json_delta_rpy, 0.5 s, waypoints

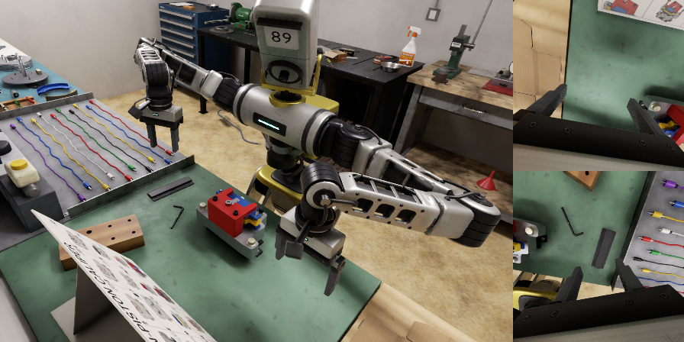R 300 -231 182, 0 0 -100, 43 -90 0, 60. L 350 310 147, 0 0 -100, -1 -100 0, 110. Base. Camera 747 505 664, -63 -54 -56, -67 74 6

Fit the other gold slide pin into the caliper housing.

{"done": true}
